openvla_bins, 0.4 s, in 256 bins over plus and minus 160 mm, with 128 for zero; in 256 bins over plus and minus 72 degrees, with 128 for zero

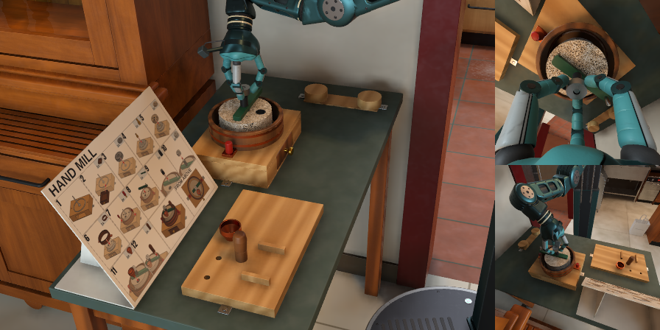R -12 -189 1663, 6 82 57, 21 -57 80, 31, tips 0 -25 153, 19 11 152, -21 12 153. Base. Camera 1785, -6 -82 -57

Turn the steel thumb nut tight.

128 128 128 132 175 161 23 128 141 124 117 121 121 140 121 121 128 128 128
